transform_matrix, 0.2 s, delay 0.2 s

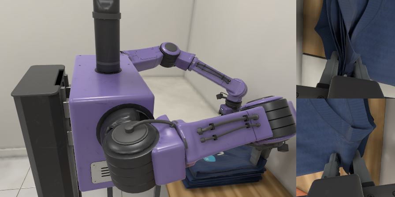R 613 -43 91, 1 0 -100, 100 -3 1, 28. L 620 176 92, 1 0 -100, -100 4 -1, 28. Base. Camera 4 -530 638, 26 86 -44, 96 -26 6
right matrix: 0.035 0.999 0.009 0.613 0.999 -0.035 0.001 -0.043 0.001 0.009 -1.000 0.091; gripper: 0.028
left matrix: -0.036 -0.999 0.009 0.620 -0.999 0.036 -0.002 0.176 0.001 -0.009 -1.000 0.092; gripper: 0.028
base: 0.000 0.000 0.000

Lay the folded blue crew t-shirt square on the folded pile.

right matrix: 0.034 0.986 0.163 0.626 0.999 -0.034 -0.004 -0.044 0.002 0.163 -0.987 0.095; gripper: 0.056
left matrix: -0.035 -0.985 0.167 0.633 -0.999 0.034 -0.008 0.176 0.002 -0.167 -0.986 0.096; gripper: 0.056
